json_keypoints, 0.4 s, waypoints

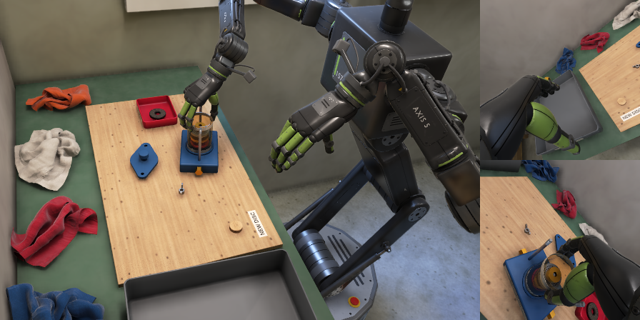R 473 -116 143, 2 0 -100, 95 32 1, 65, tips 15 7 124, 24 86 125, 6 87 125, -10 42 56, -22 42 51. L 401 303 372, 0 0 -100, -100 0 0, 96, tips 15 12 123, 21 -106 124, 4 -106 125, -13 -107 122, -28 -104 102. Base. Camera 778 849 926, -31 -67 -67, -94 34 9
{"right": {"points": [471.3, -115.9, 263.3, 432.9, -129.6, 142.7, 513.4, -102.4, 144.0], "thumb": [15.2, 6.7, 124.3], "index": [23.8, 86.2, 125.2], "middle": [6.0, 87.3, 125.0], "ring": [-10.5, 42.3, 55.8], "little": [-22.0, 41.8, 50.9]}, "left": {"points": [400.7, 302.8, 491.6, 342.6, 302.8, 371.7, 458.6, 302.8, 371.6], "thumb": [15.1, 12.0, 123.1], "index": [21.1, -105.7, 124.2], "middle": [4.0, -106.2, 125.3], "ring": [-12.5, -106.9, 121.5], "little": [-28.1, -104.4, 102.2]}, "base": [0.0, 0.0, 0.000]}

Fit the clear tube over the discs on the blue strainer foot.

{"right": {"points": [470.8, -116.7, 259.4, 433.3, -129.3, 138.5, 513.2, -103.4, 140.2], "thumb": [14.7, 5.5, 124.3], "index": [23.8, 86.6, 125.2], "middle": [6.0, 87.7, 125.0], "ring": [-10.7, 42.5, 55.7], "little": [-21.2, 41.0, 51.3]}, "left": {"points": [400.2, 302.0, 491.9, 342.2, 302.1, 371.9, 458.2, 302.1, 371.8]}, "base": [0.1, 0.0, 0.000]}
